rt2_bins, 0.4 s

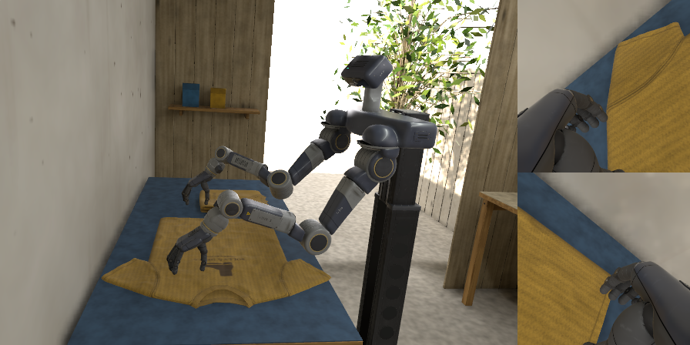R 636 -306 907, -1 0 -100, 100 0 -1, 64, tips 15 7 125, 21 87 125, 4 87 125, -12 87 122, -27 88 109. L 647 261 893, -1 0 -100, -100 0 1, 64, tips 15 -8 125, 21 -86 125, 4 -87 125, -12 -87 122, -27 -88 109. Base. Camera 619 1414 1494, -14 -96 -25, -99 12 7

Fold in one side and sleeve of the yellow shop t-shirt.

0 154 108 96 128 128 128 85 128 128 128 128 128 128 128 128 128 128 128 128 128 128 128 147 134 103 128 128 128 85 128 128 128 128 128 128 128 128 128 128 128 128 128 128 128 128 128 128
